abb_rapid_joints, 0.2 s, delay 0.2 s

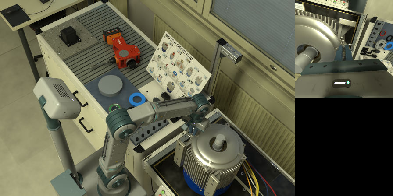R joints 7 4 -7 103 0 73 149, 455 -102 356, 0 0 -100, -27 96 0, 9. Torso joints 597. Base. Camera -273 -620 1798, 38 45 -81, 78 -63 2
MoveAbsJ [7.4,3.6,-7.4,103.1,0.3,73.3,149.4], vmax, fine, tool0;
g_MoveTo 8.7;
Set_torso [596.7];
Set_base [0.0,0.0,0.0];

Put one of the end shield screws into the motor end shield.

MoveAbsJ [8.7,3.4,-6.2,103.3,0.3,73.3,108.2], vmax, fine, tool0;
g_MoveTo 19.7;
